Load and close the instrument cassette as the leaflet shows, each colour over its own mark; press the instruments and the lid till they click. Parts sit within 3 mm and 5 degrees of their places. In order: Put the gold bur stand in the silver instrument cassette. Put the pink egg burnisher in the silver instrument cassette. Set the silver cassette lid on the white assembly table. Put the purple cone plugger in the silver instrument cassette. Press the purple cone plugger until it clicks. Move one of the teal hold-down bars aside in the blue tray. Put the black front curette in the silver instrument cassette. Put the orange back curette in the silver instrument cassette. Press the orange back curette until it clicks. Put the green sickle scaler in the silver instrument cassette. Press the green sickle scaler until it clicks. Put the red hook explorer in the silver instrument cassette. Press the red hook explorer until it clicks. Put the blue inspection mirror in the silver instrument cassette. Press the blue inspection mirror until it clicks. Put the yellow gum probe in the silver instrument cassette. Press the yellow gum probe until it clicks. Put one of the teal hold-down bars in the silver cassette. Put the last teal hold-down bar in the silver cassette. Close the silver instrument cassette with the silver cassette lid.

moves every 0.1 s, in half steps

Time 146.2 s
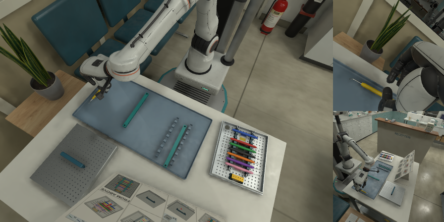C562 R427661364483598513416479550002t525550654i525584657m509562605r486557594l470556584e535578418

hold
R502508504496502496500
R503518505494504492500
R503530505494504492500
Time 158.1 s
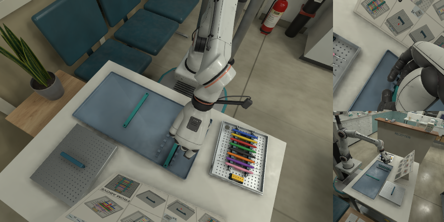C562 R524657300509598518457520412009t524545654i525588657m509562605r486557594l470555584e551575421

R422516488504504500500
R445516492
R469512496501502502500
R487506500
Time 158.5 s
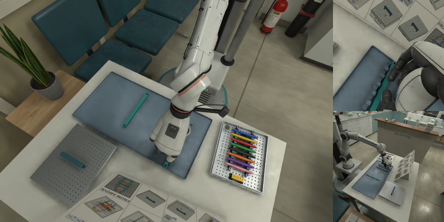C562 R511661298511597521455523414009t524545654i525588657m509562605r486557594l470555584e547577414

hold
hold
hold
hold
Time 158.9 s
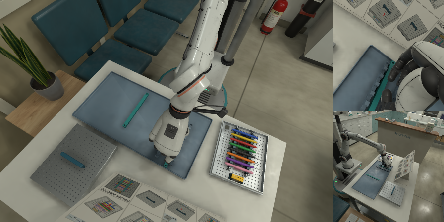C562 R511661298510597521455523414009t524545654i525588657m509562605r486557594l470555584e547577414

hold
R501498502
R502498504
hold
R501498502
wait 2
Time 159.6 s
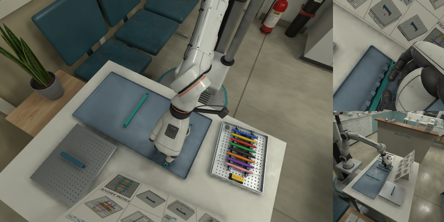C562 R511661298510597520455523414009t524545654i525588657m509562605r486557594l470555584e547577414

R494500492
R487500478498500501500
R474504457
R467506443496500502500
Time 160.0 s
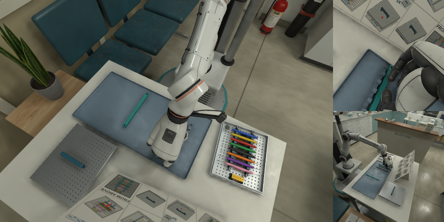C562 R508661293510598520455522414009t524545654i525588657m509562605r486557594l470555584e545579409

R464514437494500501500
R467518443
R478526464496500502500
R492528488
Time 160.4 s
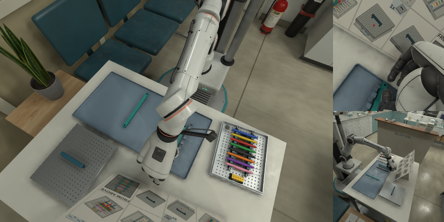C562 R501666281509598519455521413009t524545654i525588657m509562605r486557594l470555584e541585398

R500520500
hold
hold
hold
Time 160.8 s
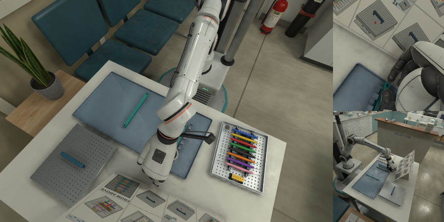C562 R501669281509598518455520413009t524545654i525588657m509562605r486557594l470555584e541585398

R501498506
R506498517
R512498528
R517498534
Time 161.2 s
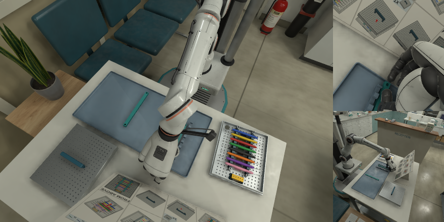C562 R503669284508598517455519413009t524545654i525589657m509562605r486557594l470555584e542583401

R518498536i500499499
R519498538
R519498538
R519498538
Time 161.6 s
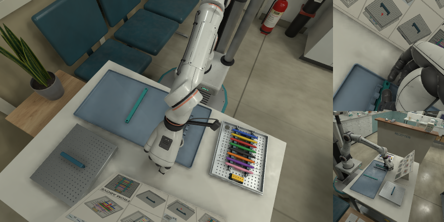C562 R507669291508598517454519413009t524545654i525588656m509562605r486557594l470555584e545579408

R518500536
R518500536
R515498530
R508498521
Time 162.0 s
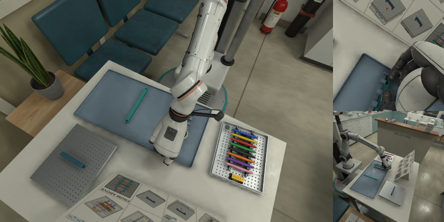C562 R511669298508598517455519413009t524545654i525588656m509562605r486557594l470555584e547576415

R503498510
R498496501
R498490496
R497478499
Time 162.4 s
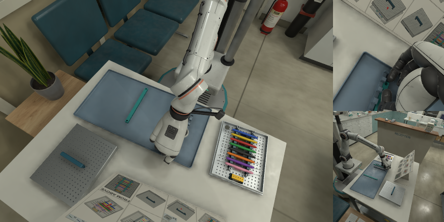C562 R511668299508598517455519413009t524545654i525588656m509562605r486557594l470555584e547576415

R499468503500498500500
R504468509496486497500
R507472514496470496500
R511478521496454491500
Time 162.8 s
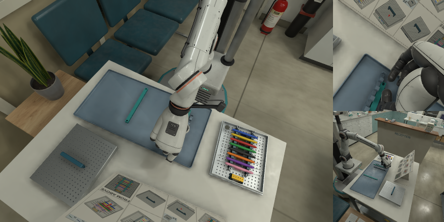C562 R512662300508598517465518408009t524545654i525588656m509562605r486557594l470555584e548575418

R513480525495444489500
R514488527494442487500
R514492527495442487500
R513496527497440486500
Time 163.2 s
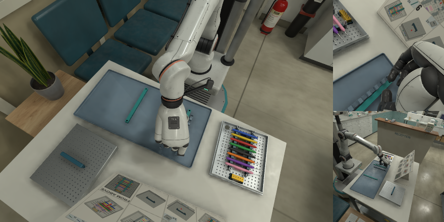C562 R515660305508598517508516402009t524545654i525588656m509562605r486557594l470555584e546575419

R513498527497440486500
R513500527501440484500
R513500527503442483500
R514504524504442485500
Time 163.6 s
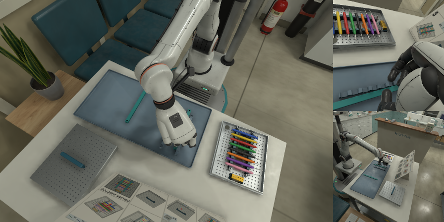C562 R518659311509598519551512415009t524545654i525588656m509562605r486557594l470555584e540578413

R514504524504444487500
R513506522505450488500
R512506519506458490500
R509504513507470492500
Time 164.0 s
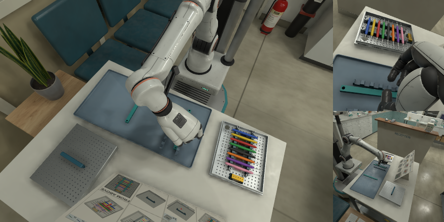C562 R520661315508597524580508440009t524545654i525588656m509562605r486557594l470555584e536582405

R507502510505480493500
R504500507503490496500
hold
R501500502502500499500
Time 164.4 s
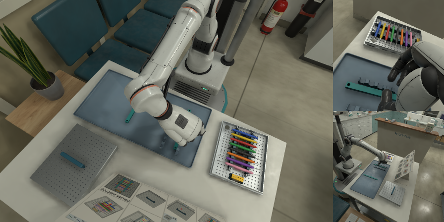C562 R521661317508596527585507448009t524545654i525588656m509562605r486557594l470555584e535584402

hold
R499500503t500502500i500498500
R503500514500498500500r500500499
R507500528499496498500r499500500
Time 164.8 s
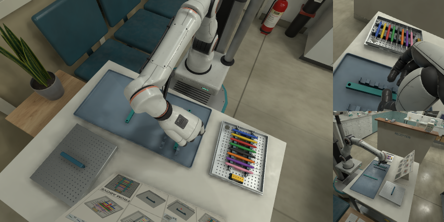C562 R522661318508596527586507449007t524546654i525587656m509562605r486557594l470555584e535584403

R513502543498494496500i500498499
R515504557498492496500t501504498i501496498m500500496r500501497l500501497
R519506569497490495500t500499500i500499500m499500500r500501500l500501500
R520508571499490494500t500502500i500498500m499500499r500500499l500500499
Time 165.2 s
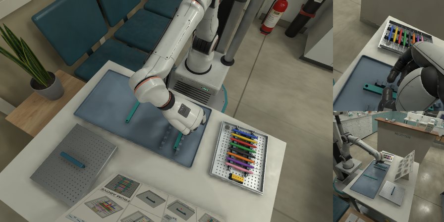C562 R525663329509596525589504454003t525549653i526584655m509562603r486557592l470556583e538579411

R516518555500494496500t499499501i499502501m500500503r500500502l500499502
R511528535501496497500
R504530516
R501526506
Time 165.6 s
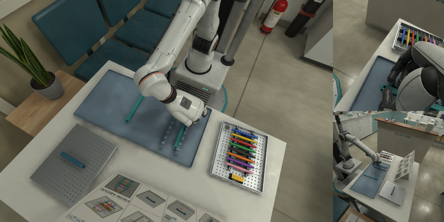C562 R528668337510596525590502457005t524548654i525586656m509561606r486557594l469555585e540577415

R501514502
hold
hold
hold
Rt500505500i501496500
